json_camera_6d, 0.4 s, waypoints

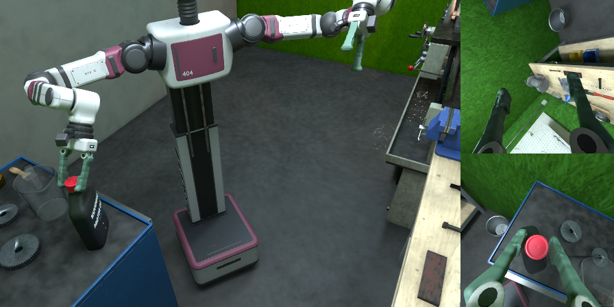R -409 78 887, -17 99 4, -94 -17 28, 38. L 344 -269 968, -26 95 -16, 52 28 80, 100. Camera 1789, -5 -76 -64
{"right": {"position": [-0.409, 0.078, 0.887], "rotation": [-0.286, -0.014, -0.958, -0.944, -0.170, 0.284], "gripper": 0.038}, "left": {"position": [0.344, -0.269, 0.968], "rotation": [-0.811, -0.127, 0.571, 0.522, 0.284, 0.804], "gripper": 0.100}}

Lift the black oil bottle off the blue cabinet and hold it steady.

{"right": {"position": [-0.408, 0.077, 0.887], "rotation": [-0.286, -0.014, -0.958, -0.944, -0.170, 0.284], "gripper": 0.028}, "left": {"position": [0.344, -0.269, 0.968], "rotation": [-0.811, -0.127, 0.571, 0.522, 0.284, 0.804], "gripper": 0.100}}
